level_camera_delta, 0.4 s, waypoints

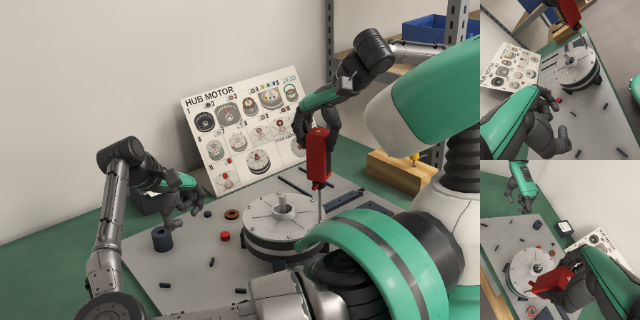R 116 440 882, 2 100 5, -87 -1 50, 36, tips 14 21 124, 20 71 125, 4 72 125, -13 69 121, -28 83 110. L -159 551 802, 0 100 0, -62 0 -79, 16, tips 17 -25 106, 17 -69 108, 6 -44 74, -10 -40 66, -21 -39 60. Base. Camera 742, -4 46 88, 100 9 0

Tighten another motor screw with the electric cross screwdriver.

R500506501499501500485t504543482i500477493m500488496r502490496l500500500 L500500501500500500499t500500500i500500500m500500500r500500500l500500500 B500500500
